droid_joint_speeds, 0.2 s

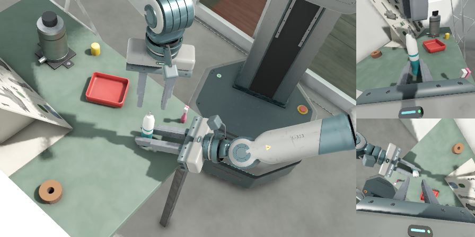R joints 87 45 -75 99 -94 101 31, 639 -276 166, 7 -1 -100, 36 -93 3, 42. L joints 84 0 -122 67 31 22 -124, 653 -280 30, 4 -93 -36, -100 -5 0, 26. Torso joints 645. Camera 1134 -122 933, -53 -9 -84, -37 92 13

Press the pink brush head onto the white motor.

[0.00, 0.28, -0.02, 0.52, -0.03, -0.13, -1.67, 0.68, 0.00, 0.00, 0.00, 0.00, 0.00, 0.00, 0.00, 1.00, 0.000]
